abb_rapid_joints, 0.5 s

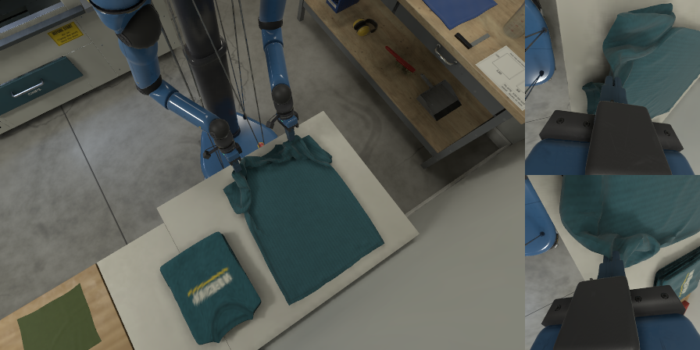R joints -24 -27 117 -12 -66 -62, 351 -139 83, 44 0 -90, 90 -2 44, 3. L joints -25 -26 117 -12 -66 116, 353 135 85, 45 -1 -89, 89 -2 45, 2. Torso joints 818. Base. Camera 742 -258 1243, -25 16 -95, 53 85 0
T_ROB_R: MoveAbsJ [-24.3,-26.6,116.5,-11.8,-66.2,-62.2], vmax, fine, tool0;
T_ROB_R: g_MoveTo 2.5;
T_ROB_L: MoveAbsJ [-24.7,-26.5,116.7,-11.5,-65.9,116.1], vmax, fine, tool0;
T_ROB_L: g_MoveTo 2.4;
Set_torso [818.3];
Set_base [0.0,0.0,0.0];

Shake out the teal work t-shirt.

T_ROB_R: MoveAbsJ [-23.3,-32.5,114.0,-13.4,-56.4,-60.9], vmax, fine, tool0;
T_ROB_R: g_MoveTo 0.0;
T_ROB_L: MoveAbsJ [-19.1,-33.0,114.6,-10.7,-55.0,112.7], vmax, fine, tool0;
T_ROB_L: g_MoveTo 0.0;
Set_base [-0.1,0.0,0.0];
